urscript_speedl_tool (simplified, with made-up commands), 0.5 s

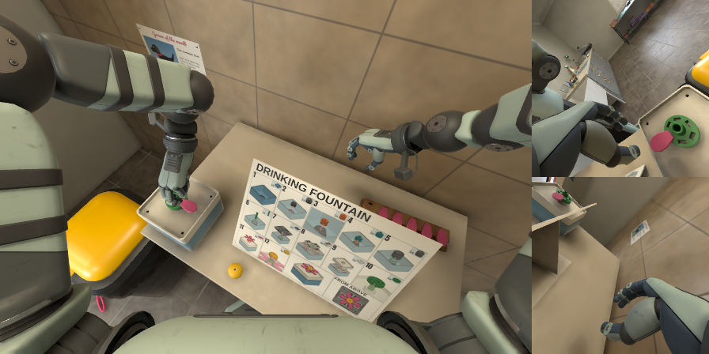R 237 459 341, 0 100 0, -63 0 78, 34, tips 13 16 104, 20 62 105, 6 63 105, -8 34 56. L -200 471 263, 0 100 1, 28 -1 96, 34, tips 12 -16 105, 20 -63 105, 6 -63 105, -9 -34 55. Base. Head 0 57. Camera 701, 0 84 54, 100 0 0

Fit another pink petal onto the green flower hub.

right: speedl(in_tool([-0.065, -0.052, 0.048, 0.00, 0.01, 0.72]), a=5)
right: rq_move(148)
right: set_thumb([0.000, 0.000, 0.000])
right: set_index([0.000, 0.000, 0.000])
right: set_middle([0.000, 0.000, 0.000])
right: set_ring([0.000, 0.000, 0.000])
left: speedl(in_tool([0.000, 0.000, 0.000, 0.00, 0.00, 0.00]), a=5)
left: rq_move(147)
left: set_thumb([0.000, 0.000, 0.000])
left: set_index([0.000, 0.000, 0.000])
left: set_middle([0.000, 0.000, 0.000])
left: set_ring([0.000, 0.000, 0.000])
set_base([0.000, 0.000, 0.000])
set_head([0.00, 0.00])
